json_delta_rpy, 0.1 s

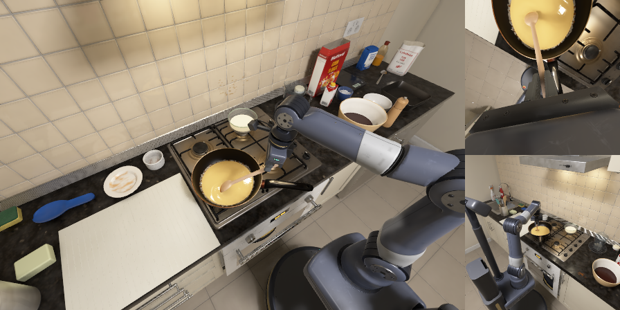R 436 199 245, 8 11 -99, 78 -62 -1, 12. Base. Camera 137 483 792, 56 -29 -78, -47 -88 -1

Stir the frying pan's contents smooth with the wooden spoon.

{"arm": {"position": {"x": 6.8, "y": -10.8, "z": -0.3}, "grip": 0.00}}
